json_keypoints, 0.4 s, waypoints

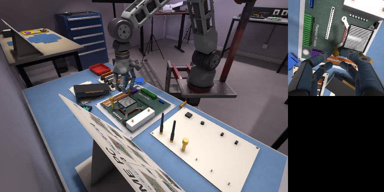R 596 -461 78, 1 0 -100, 87 -49 1, 20, tips 18 -18 147, 18 18 147, -18 17 146, -18 -17 146. Base. Camera 1159 -365 439, -81 -1 -59, -1 100 -1
{"arm": {"points": [595.2, -461.2, 198.2, 579.0, -451.3, 78.0, 614.0, -470.8, 78.4], "thumb": [18.3, -18.0, 146.8], "index": [18.4, 18.1, 146.5], "middle": [-18.4, 17.4, 146.4], "ring": [-18.4, -17.2, 146.3]}, "base": [0.0, 0.0, 0.000]}

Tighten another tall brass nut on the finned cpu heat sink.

{"arm": {"points": [611.3, -461.4, 197.8, 594.0, -469.0, 77.7, 630.0, -453.7, 77.9], "thumb": [18.3, -17.9, 146.9], "index": [18.4, 18.2, 146.5], "middle": [-18.4, 16.1, 145.6], "ring": [-18.4, -17.3, 146.1]}, "base": [0.2, -0.1, 0.000]}
